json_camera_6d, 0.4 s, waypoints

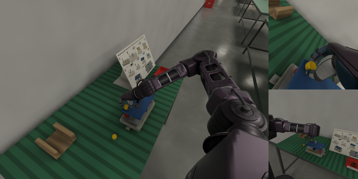R -42 93 710, -5 72 69, -87 -37 32, 16, tips 13 26 104, 21 54 105, 5 56 105, -9 36 47, -18 35 42. Base. Camera 1493, 5 -72 -69
{"arm": {"position": [-0.042, 0.093, 0.710], "rotation": [-0.484, 0.587, -0.649, -0.874, -0.367, 0.319], "gripper": 0.016, "thumb": [0.013, 0.026, 0.104], "index": [0.021, 0.054, 0.105], "middle": [0.005, 0.056, 0.105], "ring": [-0.009, 0.036, 0.047], "little": [-0.018, 0.035, 0.042]}, "base": [0.000, 0.000, 0.000]}

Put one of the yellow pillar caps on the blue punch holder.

{"arm": {"position": [-0.042, 0.102, 0.719], "rotation": [-0.483, 0.588, -0.649, -0.874, -0.366, 0.319], "gripper": 0.001, "thumb": [0.017, 0.056, 0.089], "index": [0.017, 0.038, 0.098], "middle": [0.004, 0.038, 0.097], "ring": [-0.009, 0.035, 0.047], "little": [-0.018, 0.035, 0.042]}, "base": [0.000, 0.000, 0.000]}
